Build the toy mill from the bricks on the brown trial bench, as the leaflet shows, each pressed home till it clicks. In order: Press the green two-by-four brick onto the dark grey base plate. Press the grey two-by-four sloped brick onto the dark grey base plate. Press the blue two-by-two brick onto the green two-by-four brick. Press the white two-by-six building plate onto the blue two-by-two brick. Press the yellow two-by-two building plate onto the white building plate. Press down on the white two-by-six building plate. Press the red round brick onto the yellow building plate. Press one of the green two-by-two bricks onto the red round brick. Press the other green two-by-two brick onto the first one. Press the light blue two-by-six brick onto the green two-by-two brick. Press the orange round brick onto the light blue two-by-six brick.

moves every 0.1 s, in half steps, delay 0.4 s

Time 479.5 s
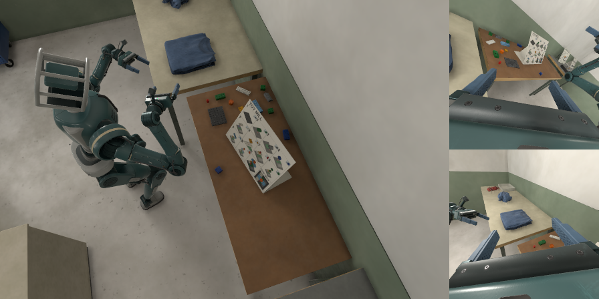C563 R431757466517524596596473490110e441813390 L384805537590524464475460412110e289847535

hold
R510510493501506502500 L510506491504502501500
R524526482499512504500 L524514476509506502500
R542544467500522506500 L541524457515510502500
R558558456498530509500 L556532442521512502500
R566566449499534511500e449566463 L566538433526514503500
R570570446500536513500e444570473 L569540430526516503500
R572574446500538513500e439568476 L571542429526516503500
R571574444499538511500e435560477 L571542429528516504500
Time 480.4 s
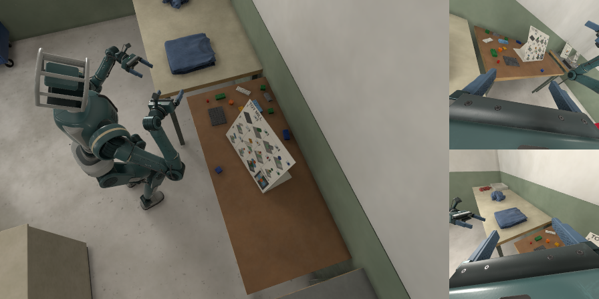C563 R438764462526524593595476479110e438818385 L390808531588528461471466410110e291847536

R571574444497538511500e437554483 L569540430528516504500
R571574444498538513500 L566538435526514503500
R571574444500538513500 L556532444521512502500e558498483
R570572442500538513500 L542524458515510502500e545498484
R570572440499538511500 L526516474509506502500
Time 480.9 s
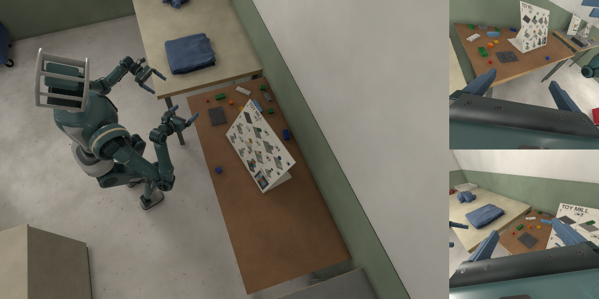C563 R456782447552529580585486450110e423835377 L408819513581541457459488410110e306847536

R568574440499538511500 L510508491504502501500
R568574440500538513500
R568574440500538513500
R565572443497538511500 L500500500
R561568446499536511500
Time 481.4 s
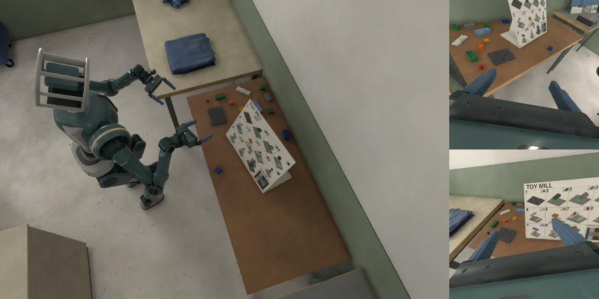C563 R474802432572537559565494424110e408846375 L419826501576548457451500413110e319846533

R551558454498530509500
R541546463500524508500
R524528476499514504500
R510512491501506502500
R501502498
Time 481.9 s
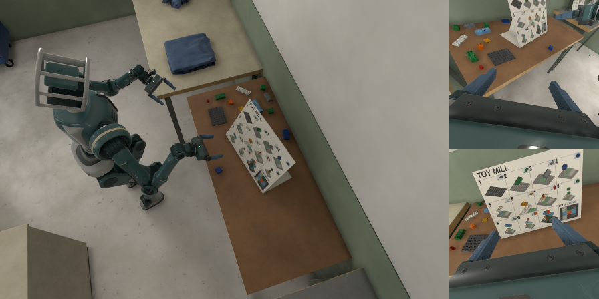C563 R491821417583546533537499407110e400851377 L419826501576548457451500413110e319846533

hold
hold
L497500503500500500497
L483498520501494502500
L466496539501488504491
L443494561501480504500
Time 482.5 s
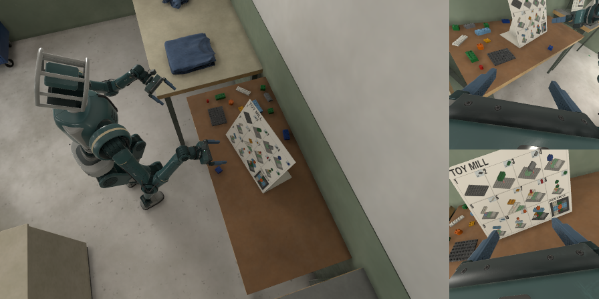C563 R495826413584548525529500404110e399851378 L419826501576548457451500413110e319846533

L428494575502476506494
L421494584500472506500e421496521
L420494588500472508496e420494517
L418496589502472508500
L418496589502472508495
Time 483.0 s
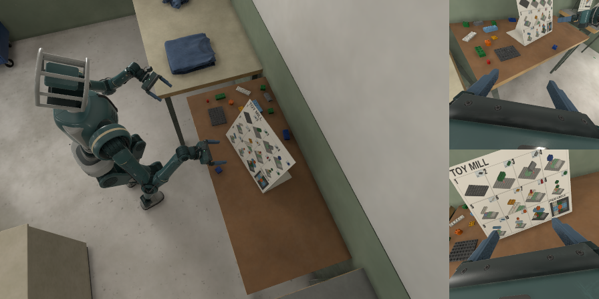C563 R495826413584548526529500404110e399851378 L413825509579550464458500409101e313846536

L418500589500472506500
L418502589500470506495e413484496
L418504589500470508500e419486488
L416506589500472508495e426486482
L416510589500472506500
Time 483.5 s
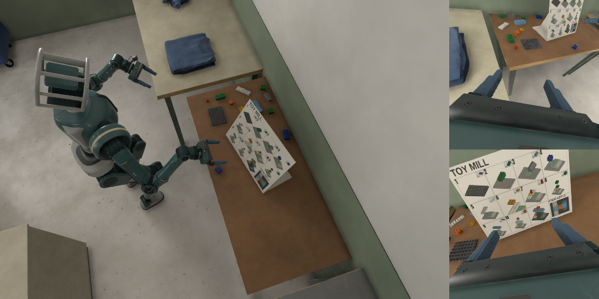C563 R495826413584548526529500404110e399851378 L391823531582555484482499402086e291844541

L416514591500472506496
L416516591500470508500
L414518590498470509495
L414518590498470507500
L416522589500472506495e476506469
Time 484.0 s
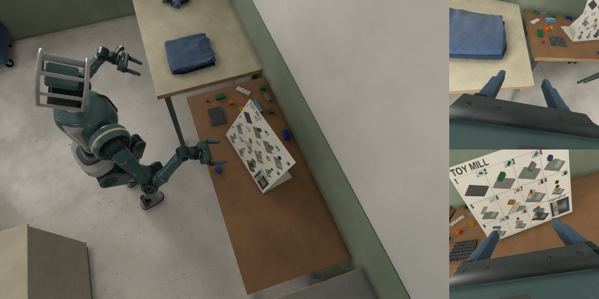C563 R495826413584548526529500404110e399851378 L370824554580560505507498400076e270840537

L416526589500472506500e482506474
L415528588498472507496e486502479
L413528588498470507500
L415528586498470507500
L418530583498472507500
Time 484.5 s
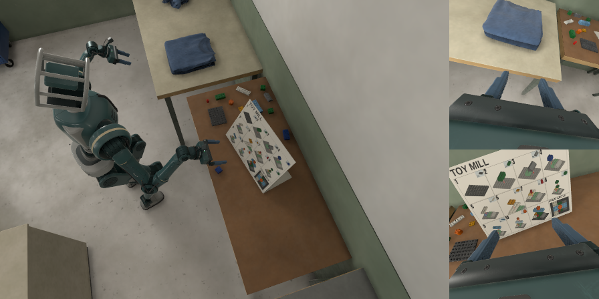C563 R495826413584548526529500404110e399851378 L348828577573564524532499405062e259839529

L423528579498474507496
L435524563499478504500
L455516545499484504500
L478508523
L492502509
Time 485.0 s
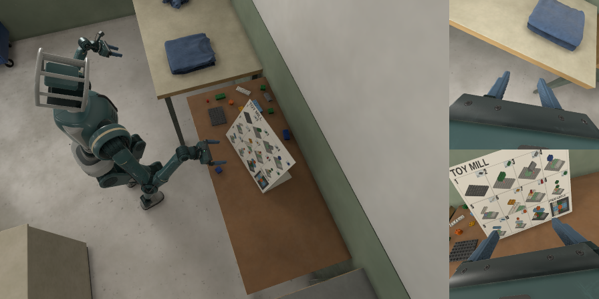C563 R495826413584548526529500404110e399851378 L326836599561569539555499416058e256839526

hold
hold
hold
B501498499
B502496498
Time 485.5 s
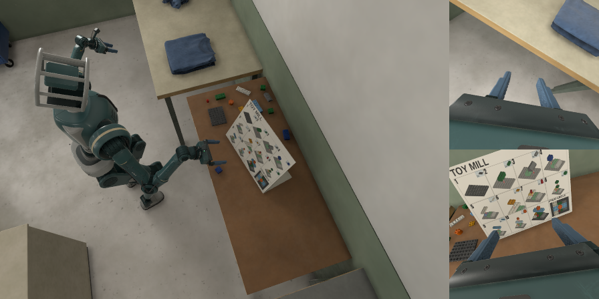C563 R495826413584548526529500404110e399851378 L315839609554571545564500423054e255838527

B504493497
B506489495
B507486493
B509483492
R500500500 B510480491
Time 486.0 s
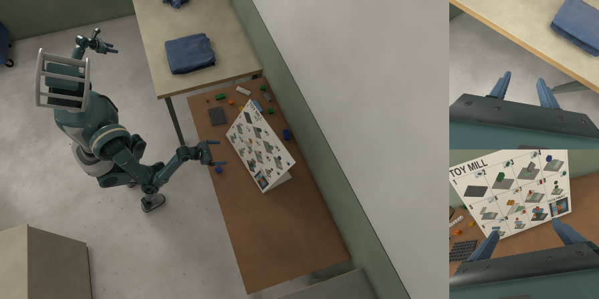C563 R496826412584548525529500404110e400851378 L317839608554571545564500423054e255838526

B512477489
B513475488
B515473487
B516470486
B517468485
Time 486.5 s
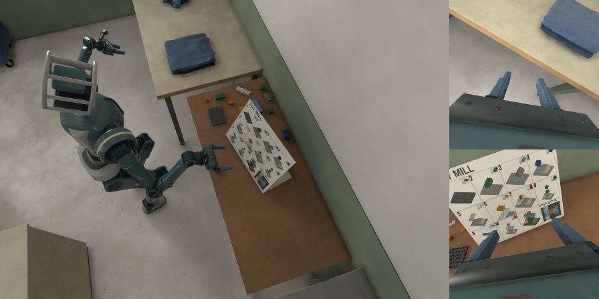C563 R504826404584548523526500403110e406851373 L330840605556571543561500421054e265838524

B517466484
B518464483
B519462482
B520461482
B521460481
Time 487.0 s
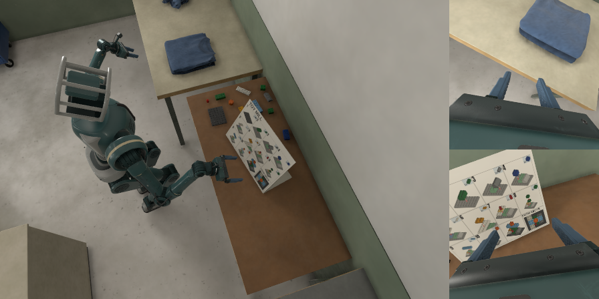C563 R518826388585548519521500402110e418851362 L354839597558571541557500418054e285838521

B521459481
B521458481
B521458481
B522458480
B522458480
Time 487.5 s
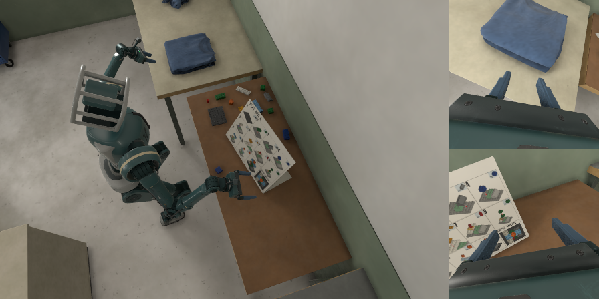C563 R534826366587548513515500401110e433851347 L385839585560571537552500415054e310838514

B521459480
B520460481
B520460481
B520461482
B520463482
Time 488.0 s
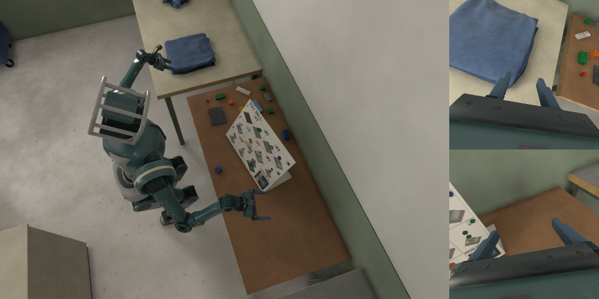C563 R551826341587549507508500400110e448851329 L418839570563571532546500411054e338838504

B519464483
B517466484
B516468485
B515470486
B515473487
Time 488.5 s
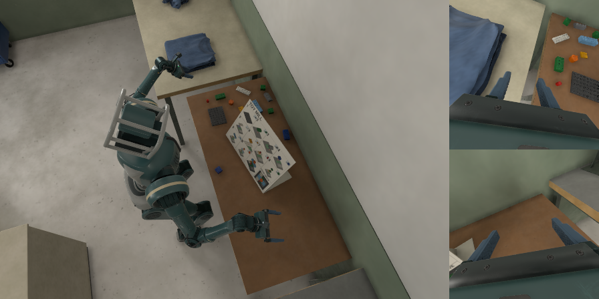C563 R564826316587548501501500400110e461851311 L447839554565571528540500408054e363838494

B513476489
B512478490
B510480491
B509483492
B507487493
